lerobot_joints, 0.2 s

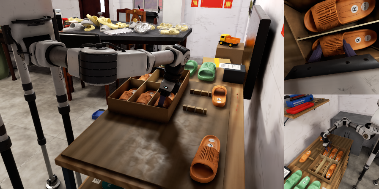R joints 17 95 -98 101 -73 86 -108, 616 268 51, -24 -4 -97, -16 99 0, 63. Torso joints 612. Base. Camera 960 -475 513, -46 76 -46, 86 51 0
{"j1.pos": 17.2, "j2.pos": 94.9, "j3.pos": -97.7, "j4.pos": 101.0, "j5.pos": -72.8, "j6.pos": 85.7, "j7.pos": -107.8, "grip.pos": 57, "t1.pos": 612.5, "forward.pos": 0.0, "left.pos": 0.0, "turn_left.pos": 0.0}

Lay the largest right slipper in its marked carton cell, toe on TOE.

{"j1.pos": 17.3, "j2.pos": 94.8, "j3.pos": -97.8, "j4.pos": 100.9, "j5.pos": -72.9, "j6.pos": 85.7, "j7.pos": -108.0, "grip.pos": 67, "t1.pos": 612.3, "forward.pos": 0.0, "left.pos": 0.0, "turn_left.pos": 0.0}
